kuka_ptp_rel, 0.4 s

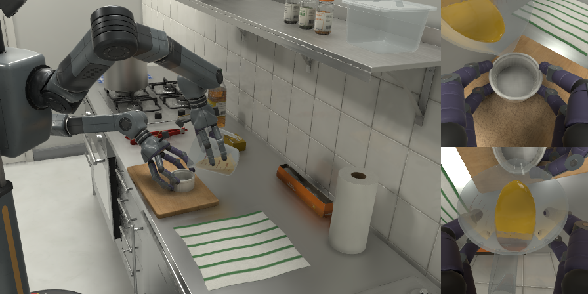R joints 31 137 -56 121 -78 54 141, 352 -603 143, 9 -28 -96, 80 59 -10, 106, tips 22 -64 177, 22 61 176, -22 56 176, -22 -59 176. L joints 41 -13 -76 80 -129 50 -107, 291 -505 52, -7 -79 -61, -100 9 1, 79, tips 22 51 176, 22 -47 176, -22 -45 176, -22 48 176. Torso joints 690. Camera -1006 -1145 837, 85 32 -42, 37 -93 3

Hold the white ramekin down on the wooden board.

R: PTP_REL {A1 2.30, A2 0.76, A3 -0.22, A4 2.72, A5 -4.44, A6 -0.25, A7 3.89}
R: GRIP(91.2)
L: PTP_REL {A1 0.05, A2 0.00, A3 0.06, A4 0.06, A5 0.03, A6 0.09, A7 0.03}
L: GRIP(65.0)
SET_torso({t1 -0.9})
